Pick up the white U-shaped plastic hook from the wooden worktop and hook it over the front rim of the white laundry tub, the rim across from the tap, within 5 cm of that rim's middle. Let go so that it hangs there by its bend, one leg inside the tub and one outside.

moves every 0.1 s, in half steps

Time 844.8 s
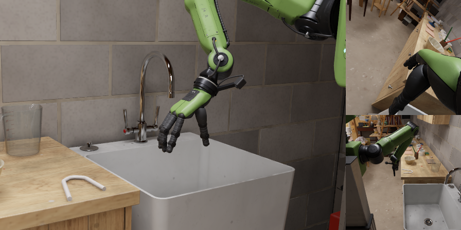C511 R511576543500600500419500442096t515488623i521606624m504606625r487607622e516465592

hold
Rm500498500
Ri498500500m500481499r500489501
Ri496500500m500456485r500458494
Ri495500500m502444462r502436467
Rm502457456r503448447
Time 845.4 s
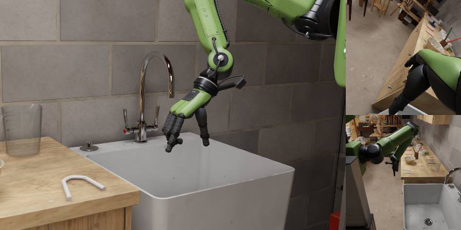C511 R511576543500600500419500442081t515488623i518606624m504563611r488565615e516465592

Ri498500500m502481468r502476456
Rm501495486r501496478
Rm500499493r500499493
Rt500501500i499499500m500500495r500500495
R483496496498500500500t500505501i499496501
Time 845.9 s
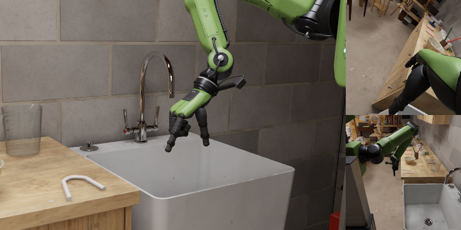C511 R511576543500600500419500442070t515489623i515604624m506543575r490540567e516465592

R458490489494498501500
R430480484492498499500t500505501i500495501r500500499
R409472482490498499500t500509502i500490502m500500499r500500498
R398462483490498499500t500503501i500497501m501500500r500500499
R396454489490498497500t500507501i500495501m500500499
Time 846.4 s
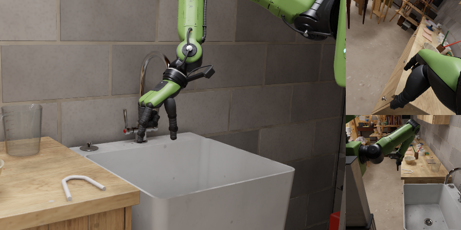C511 R489569539501600492420496440058t515497625i515596626m506544574r490540565e518461595

R399448495490498497500t499498499i500503499m500500501r500500501
R402442503492498497500
R406436506494498497500t500496499
R411432510496498496500
R413428516498500496500
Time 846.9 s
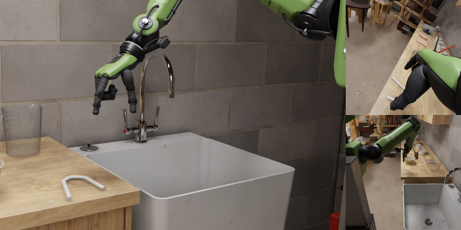C511 R464553540505599486421495439060t515496624i515598625m506544575r490540566e520458597

R418426519498502496500
R422422523500502496500
R426420526500502496500
R435420527502504498500
R443424527502504498500
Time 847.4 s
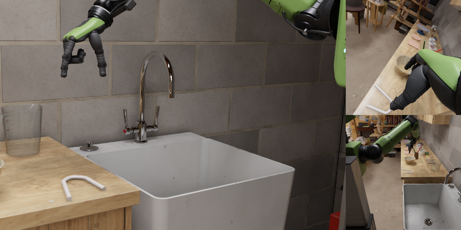C511 R446534546508599485420498441060t515496624i515598625m506544575r490540566e521455594

R452434523504504500500
R466450518
R479468510502502500500
hold
R498498500
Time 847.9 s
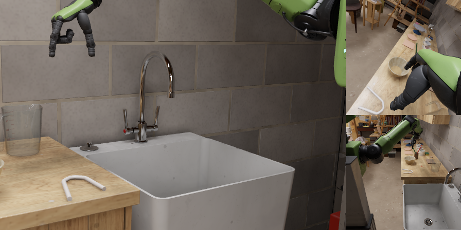C511 R438522550509599487418499442060t515496624i515598625m506544575r490540566e520455590

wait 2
R500502500
R500508500e500508500
R500518500e500518500
R500528500e500528500
R500534500e500536500
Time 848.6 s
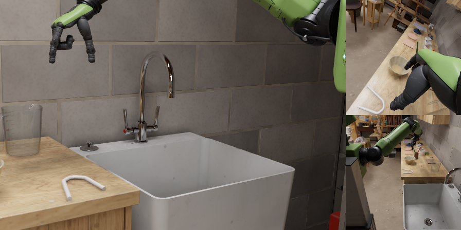C511 R438527551508599487418499442060t515496624i515598625m506544575r490540566e520458590

R500542498e500542500
R500548498e500546500
R500556498e498548500
R500554500e498548500
R500550500e500546500
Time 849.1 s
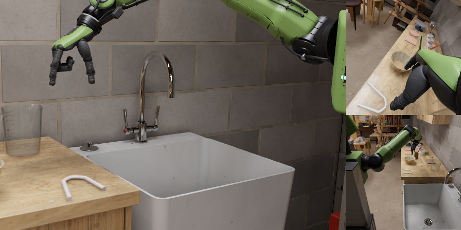C511 R438539550508599487418499443060t515496624i515598625m506544575r490540566e520471590

R500544500e500544500
R500546500e500546500
R500546500e500546500
R500546498e500546500
R500546498e500544500
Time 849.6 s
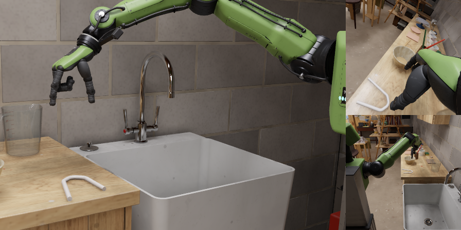C511 R438553550508599487418499443060t515496624i515598625m506544575r490540566e520483590

R500546500e500546500
R500546500e500546500
R500546500e500544500
R500546498e500544500
R498544498e500544500
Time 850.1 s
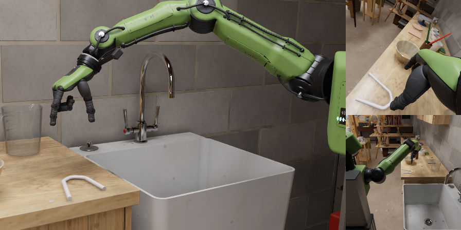C511 R438565550508599487418499443060t515496624i515598625m506544575r490540566e520496590

R498544500e500544500
R500546500e500546500
R500548500e500546500
R500546500e500544500
R500546500e500544500
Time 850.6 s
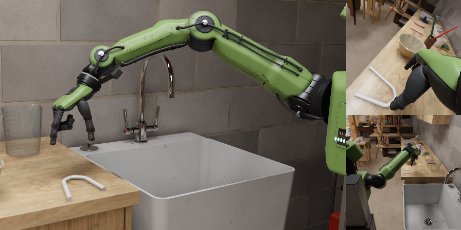C511 R438578551508599487418499443060t515496624i515598625m506544575r490540566e520508590

R500544498e500544500
R500546498e500544500
R500544500e500544500
R500538500e500544500
R500530500e502538500
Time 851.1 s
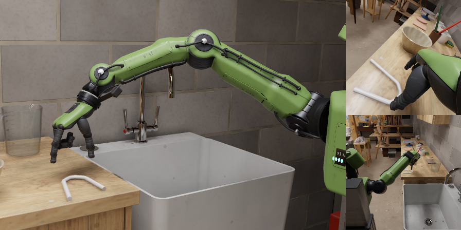C511 R438589550509599487418499442060t515496624i515598625m506544575r490540566e520521590

R500520498e500526500
R500510500
hold
hold
hold
hold
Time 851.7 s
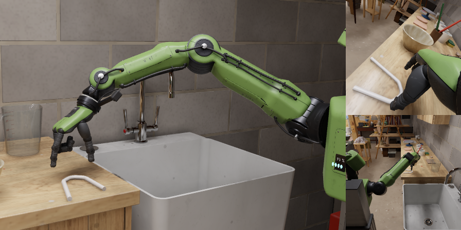C511 R438591550508599487418499442060t515496624i515598625m506544575r490540566e520524590

hold
R506514497498502498500
R511528495498504498500
R509544495500504500500
R504552498502504502500
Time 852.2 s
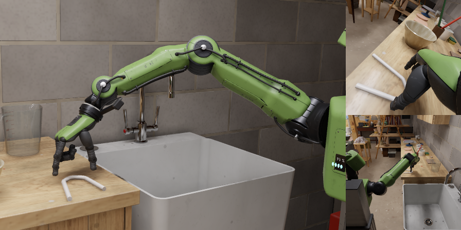C511 R440598550509599486417499444060t515496624i515598625m506544575r490540566e520525591

R502546500504504502500
R502532500
R502516500
hold
hold
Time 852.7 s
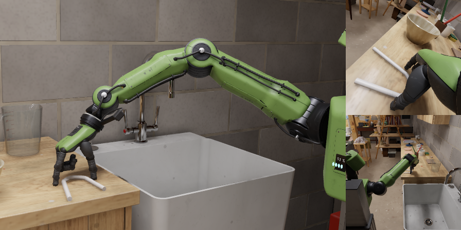C511 R440603550508599488416500446060t515495624i515598625m506544575r490540566e518527590

hold
R502504500500500500500t500509500i500491500
Rt500513500i500487500
hold
Rt500513500i500487500
R500506500t500504501i500497501m500500499
Rt500511501i501490501m500500497r500500498
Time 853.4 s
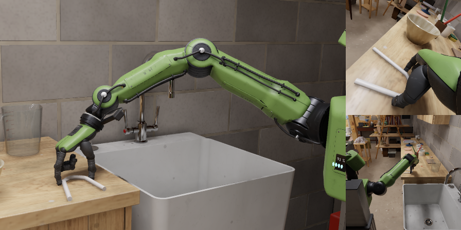C511 R440603550508599488416500446048t515503624i515588625m506544575r490540566e518527590

Rt500518500i501484500r500500497
Rt501520499i502482499m500500497
Rm500500497r500500497
Rm500500497r500500497
Rm500500497
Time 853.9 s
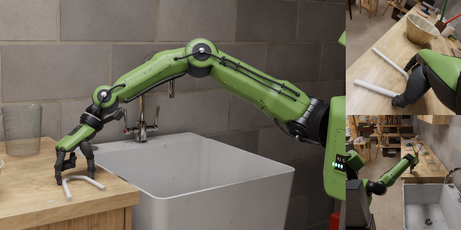C511 R440603550508599488416500446047t515503624i515586626m506544569r490540561e518527590

Rm500500497r500500497
hold
R502506500m500500497r500501497
R502500500e500494502
R502490500m500500497r500501498e500484502
R502478500e500474502
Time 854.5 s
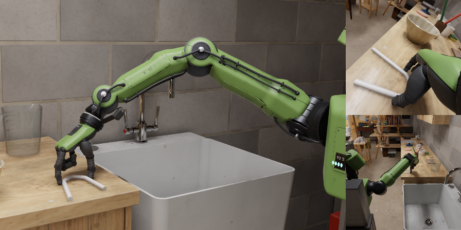C511 R440603550508599488416500446047t515504624i515587626m506544565r490541557e518525590

R502464500e500466502
R502456500m500501499r500501499e500460502
R500452500e500456502
R500446500e502454502
R502444500e502452502
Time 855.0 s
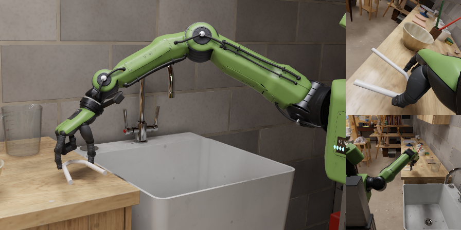C511 R440592550508599488416500446047t515504624i516587626m506545563r490542556e518514590

R502448500e500454502
R502452500e500454500
R502456500e500456500
R502456500e500456500
R502452500e500454500
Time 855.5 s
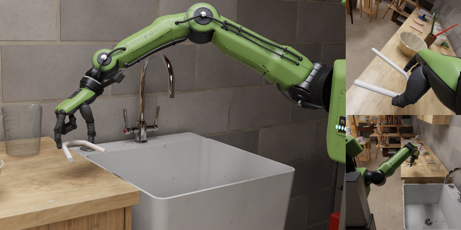C511 R440578550508599487416500445047t515504624i516587626m506545563r490542556e519502590

R502450500e500454500
R502452500e500454500
R502452500e500456500
R500456502e500456500
R500456502e500456500
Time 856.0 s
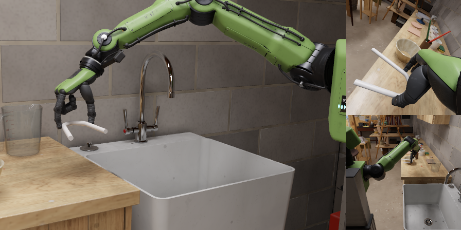C511 R440565550508599487416500445047t515504624i516587626m506545563r490542556e519489590

R502456500t502519500i500483499r500501500e500456500
R502450500e500454500
R502450500e500454500
R502454500e500454500
R502454500e500456500
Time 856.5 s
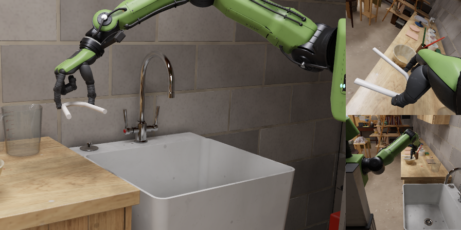C511 R440553550508599487416500445047t516504624i514586626m506545563r490543556e519477590

R502452500e500454500
R500452500e500454500
R502454500e500456500
R502454500e500456500
R502452500e500454500
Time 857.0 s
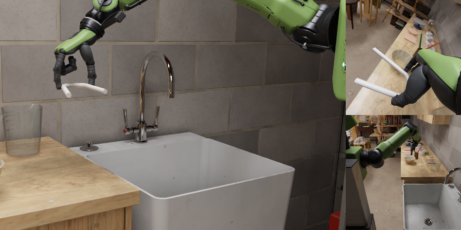C511 R440542550508599487416500445047t516504624i514586626m506545563r490543556e519464590

R502454500e500456500
R502460500t500519499e500456500
R502470500e498462498
R500478500e498474500
R500486500e500486500
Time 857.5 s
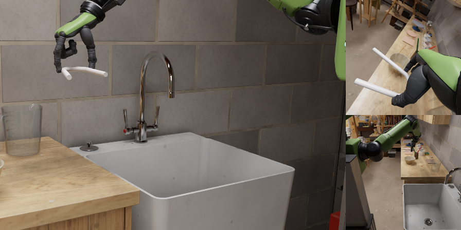C511 R440531550508599488416500446047t516504624i514587626m506545563r490543556e518454590

hold
hold
R502500502500498500500
R511510513502490500500
R525524527504480500500
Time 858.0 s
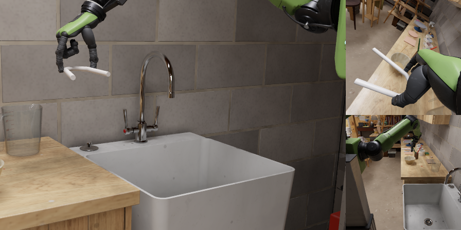C511 R442532552509599489419501442047t516504624i514587626m506545563r490543556e518453591

R537538544504472500500
R544546553504464500500t499519499i502483499
R548552555502462500500
R548552553498462502500
R550552551496460504500
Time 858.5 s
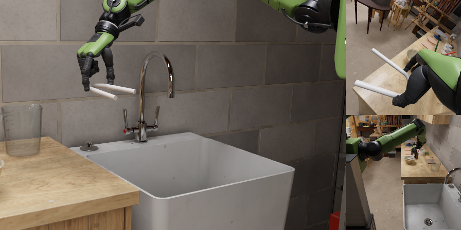C511 R454545566510599493442500419047t514504624i515587626m506545563r490543556e520461606

R550552549495460507500
R551554547493462507500
R553556544491464509500t502519500
R553556542489464511500
R555556538487466511500
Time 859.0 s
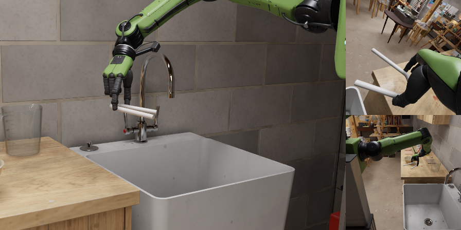C511 R466559576504599489470490405047t514504624i515587626m506545563r490543556e525473621

R556556534485468514500
R558556530484468516500
R559554526484468518500
R561554523484470520500
R560550517484474522500
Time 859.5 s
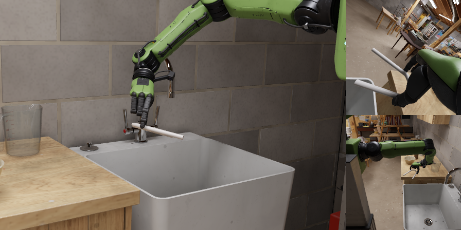C511 R482575584493596472504473404047t514504625i515587626m506545563r490543556e533488633

R562548513483474524500
R563544509483474526500
R563542507485476526500
R561538503485476526500
R561534501485478526500
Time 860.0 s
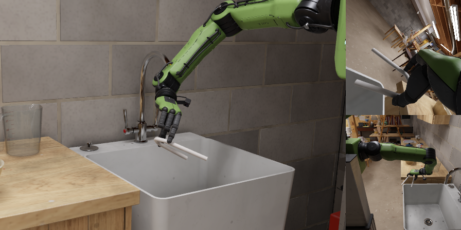C511 R498586585479587455533463413047t514504625i515587626m506545563r490543556e542499641

R561530501485478528500t502519499
R561526503483480530500
R561524505483482530500
R559520509483482530500
R558516512483484530500
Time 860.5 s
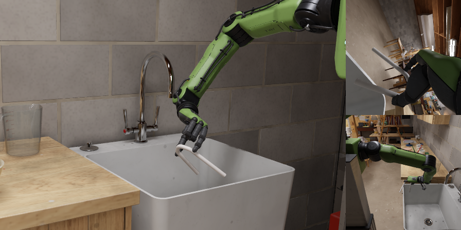C511 R514592586465571438557464427047t515504625i515587626m506545563r490543556e552507646

R558514516481486532500
R561512519481488532500
R561510523481492532500
R563510527484496534500
R566512529486500536500
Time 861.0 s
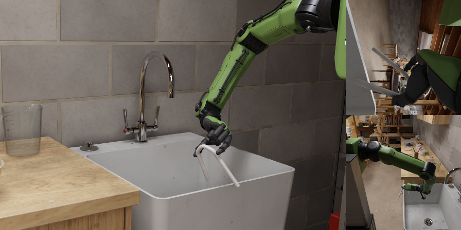C511 R530595592452546426572473436047t515504624i515587626m506545563r490543556e565513650

R570518530488504536500
R574522528492510535500
R573532524502518532500
R570540518509524529500
R560548511513528523500
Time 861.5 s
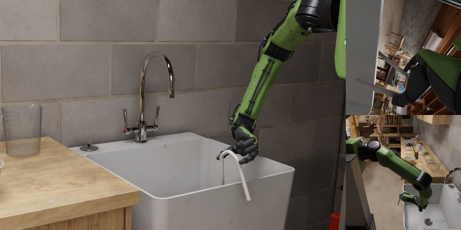C511 R548602599430528434567494426047t515504624i515587626m506545563r490543556e586519653

R547554507516528518500
R530556503519528512500
R518556498519526508500
R510548497515522504500
R504536498510516501500
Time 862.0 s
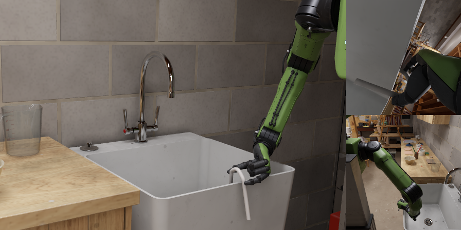C511 R553615600415529456549511413047t515504624i515587626m506545563r490543556e605528648

R502520498506508499500
R500508498
hold
hold
R502504500502502496500
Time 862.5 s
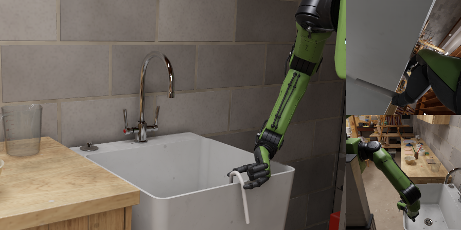C511 R553618600413530460545513412047t515504624i515587626m506545563r490543556e607529647

R504508500505502491500
R504512500507504487500
R504514500507506487500
R506514499507506487500
R506512501507506487500
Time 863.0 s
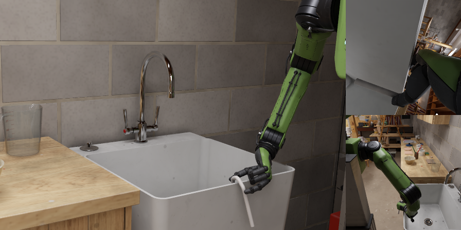C511 R555621600416542467542513410047t515504624i515587626m506545563r490543556e608528648

R506510501507504489500
R504506502505502491500
R502502500
R500502500500500498500
hold
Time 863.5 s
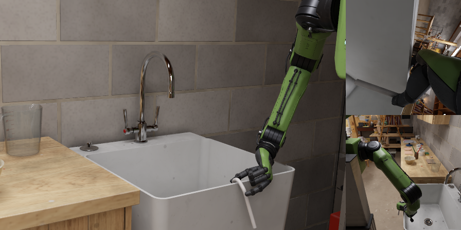C511 R555623600417547469541514410047t515504624i515587626m506545563r490543556e608527648

hold
R500500500t501514500i501487500
Rt500505500i500496500
R502498500t500499500i500501500
Rt500498500i500502500
R500496500498498502500t500497500i500503500
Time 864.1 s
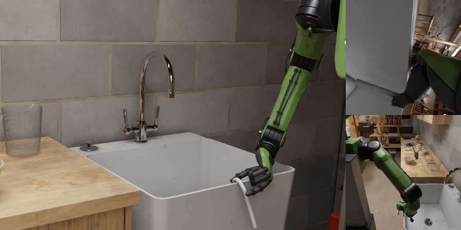C511 R556623600417547469541514410049t515503624i515589625m506545563r490543556e608527649

R500494500496498502500t500496500i500504500
R504486502492494503500t500489499i500509500m500499505r500498504
R506476503486492504500t500487499i500512499m500498507r500499505
R511464505479488508500i500511498m500498508r500499505
R513452505473486511500i501506498m500500506r500499505
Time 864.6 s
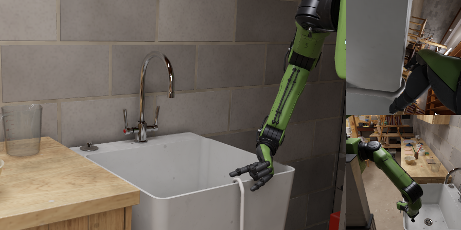C511 R557617601418540460546506412069t515489623i514603624m506543570r490542561e606525649

R513446505471484511500m500501504r500499505
R511444505471486513500r500499504
R511442507469486513500r500499502
R513442509469488513500m500500501
R513450511473490511500
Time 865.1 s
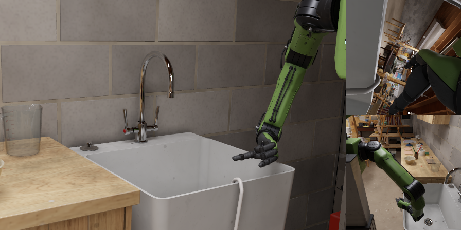C511 R560603602421520443557491418070t515488623i515601625m506544573r490540566e604524650

R509460509479492508500
R505476506489494505500
hold
hold
hold
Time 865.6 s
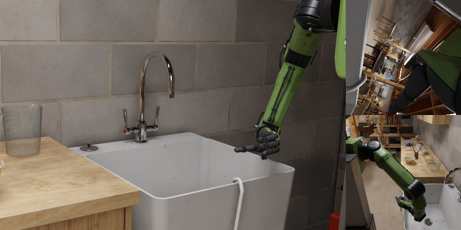C511 R562596603423509437562484423069t515488623i515601625m506544574r490540566e603524651

hold
hold
hold
hold
hold
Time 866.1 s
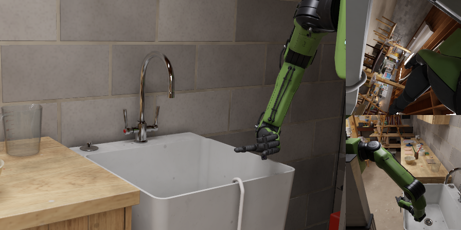C511 R562596603423509437561484423069t515488623i515601625m506544574r490540566e603524651

hold
hold
hold
hold
hold
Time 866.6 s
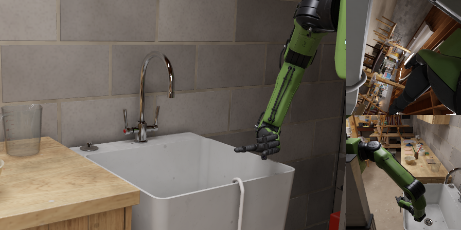C511 R562596603423509437561484423069t515488623i515601625m506544574r490540566e603524651

hold
hold
hold
hold
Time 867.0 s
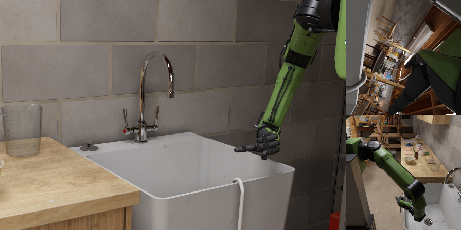C511 R562596603423509437561484423069t515488623i515601625m506544574r490540566e603524651

hold
hold
hold
hold
hold
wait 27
done
